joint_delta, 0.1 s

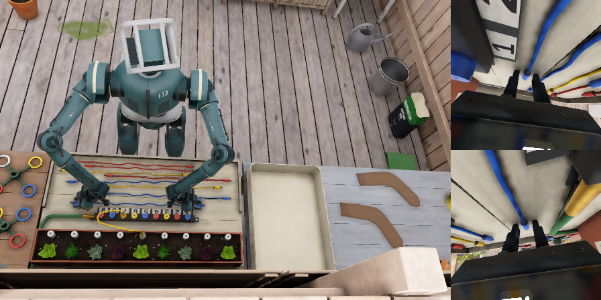R joints 80 32 -125 86 63 -85 -23, 447 -325 17, 1 -64 -77, 100 1 0, 27. L joints 81 21 -126 83 70 -87 -17, 446 258 17, 0 64 -77, -100 -1 0, 27. Torso joints 457. Base. Camera 1037 92 1775, -45 15 -88, 3 99 16

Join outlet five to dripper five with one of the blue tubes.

R500500500500500500500473 L500500500500500500500473
